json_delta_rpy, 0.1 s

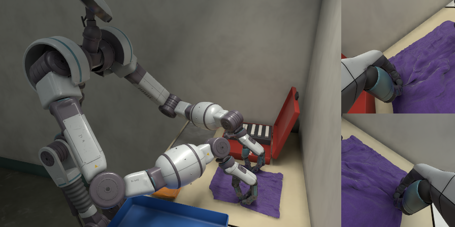R 759 -38 22, 0 0 -100, 100 -4 0, 0, tips 22 54 151, 31 70 154, 5 67 153. L 773 198 22, 0 0 -100, -100 8 0, 0, tips 21 -53 150, 30 -69 153, 6 -67 152. Base. Camera 805 -1062 802, -31 87 -38, 94 33 0

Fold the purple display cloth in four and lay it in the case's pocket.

{"right": {"position": {"x": 0.1, "y": 0.0, "z": 9.2}}, "left": {"position": {"x": -0.8, "y": -0.8, "z": 9.8}, "rotation": {"roll": 0.0, "pitch": 0.3, "yaw": 0.3}}}
